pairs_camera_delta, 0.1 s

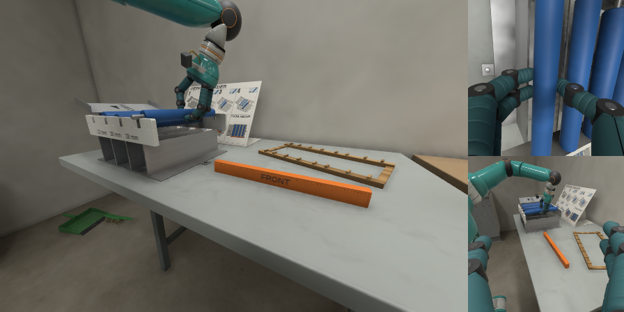R 305 -135 -57, -65 -16 74, 76 -23 61, 126, tips 0 -75 146, 12 74 147, -12 74 147. L -134 -120 434, -49 81 31, -77 -57 27, 20, tips 0 18 144, 12 -20 146, -12 -19 146. Base. Head 34 17. Camera 918, 0 -95 -30

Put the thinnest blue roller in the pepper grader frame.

R: position x=+0 y=+0 z=+0 | L: position x=+0 y=+4 z=+1 rotation rx=-0.2 ry=+0.0 rz=+0.0 grip=-14 thumb thumb_x=+0 thumb_y=-34 thumb_z=-20 index index_x=+0 index_y=+30 index_z=-14 middle middle_x=+0 middle_y=+30 middle_z=-14 | base forward=+0 left=+0 turn_left=+0.0
